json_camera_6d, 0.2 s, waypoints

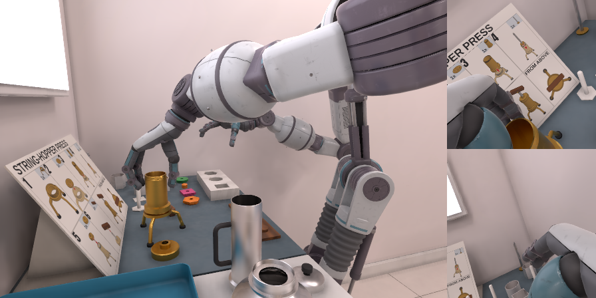R -26 -50 1120, -49 65 -58, -87 -36 33, 119, tips 21 -14 152, 30 130 154, 6 130 155. L -183 86 722, 2 98 20, 100 -1 -5, 64, tips 22 -15 154, 30 -100 155, 6 -101 155. Base. Camera 1192, -1 -98 -19
{"right": {"position": [-0.026, -0.050, 1.120], "rotation": [-0.009, -0.667, -0.745, -0.870, -0.361, 0.334], "gripper": 0.119, "thumb": [0.021, -0.014, 0.152], "index": [0.030, 0.130, 0.154], "middle": [0.006, 0.130, 0.155]}, "left": {"position": [-0.183, 0.086, 0.722], "rotation": [0.043, -0.199, 0.979, 0.999, -0.007, -0.045], "gripper": 0.064, "thumb": [0.022, -0.015, 0.154], "index": [0.030, -0.100, 0.155], "middle": [0.006, -0.101, 0.155]}, "base": [0.000, 0.000, 0.000]}

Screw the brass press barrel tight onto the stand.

{"right": {"position": [-0.026, -0.050, 1.120], "rotation": [-0.009, -0.667, -0.745, -0.870, -0.362, 0.334], "gripper": 0.119, "thumb": [0.021, -0.014, 0.152], "index": [0.030, 0.130, 0.154], "middle": [0.006, 0.130, 0.155]}, "left": {"position": [-0.183, 0.085, 0.723], "rotation": [-0.452, -0.165, 0.877, 0.892, -0.093, 0.442], "gripper": 0.056, "thumb": [0.022, -0.020, 0.154], "index": [0.030, -0.095, 0.155], "middle": [0.006, -0.095, 0.155]}, "base": [0.000, 0.000, 0.000]}
